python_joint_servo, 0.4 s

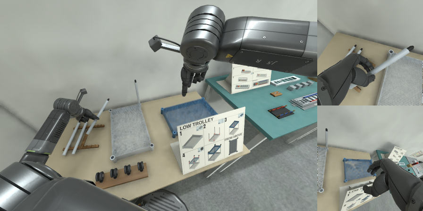R joints 114 12 -88 101 -102 92 -92, 432 48 468, 0 0 -100, 100 0 0, 44, tips 15 17 124, 24 77 125, 6 76 125, -10 40 66, -21 39 60. L joints -10 46 26 98 41 -82 77, 370 556 152, 30 -43 -85, -18 -90 39, 12, tips 15 -34 124, 23 -61 125, 6 -61 125, -10 -43 56, -22 -42 51. Torso joints 350. Base. Head 19 45. Camera 72 30 725, 66 23 -71, 33 -94 0
right.servo_j([1.998, 0.209, -1.537, 1.761, -1.789, 1.599, -1.598])
right.gripper.move(0.044)
right.move_thumb(0.015, 0.017, 0.124)
right.move_index(0.024, 0.077, 0.125)
right.move_middle(0.006, 0.076, 0.125)
right.move_ring(-0.010, 0.040, 0.066)
right.move_little(-0.021, 0.039, 0.060)
left.servo_j([-0.167, 0.811, 0.460, 1.707, 0.708, -1.427, 1.349])
left.gripper.move(0.012)
left.move_thumb(0.015, -0.034, 0.124)
left.move_index(0.023, -0.061, 0.125)
left.move_middle(0.006, -0.061, 0.125)
left.move_ring(-0.010, -0.043, 0.056)
left.move_little(-0.022, -0.042, 0.051)
torso.move(0.350)
base.move(0.000, 0.000, 0.000)
head.move(0.334, 0.781)

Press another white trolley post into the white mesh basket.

right.move_index(0.024, 0.076, 0.125)
right.move_ring(-0.010, 0.041, 0.066)
right.move_little(-0.021, 0.039, 0.059)
left.servo_j([-0.126, 0.687, 0.587, 1.671, 0.975, -1.165, 1.067])
left.gripper.move(0.000)
left.move_thumb(0.017, -0.050, 0.119)
left.move_index(0.022, -0.053, 0.123)
left.move_middle(0.006, -0.054, 0.122)
left.move_ring(-0.011, -0.044, 0.055)
left.move_little(-0.021, -0.041, 0.051)
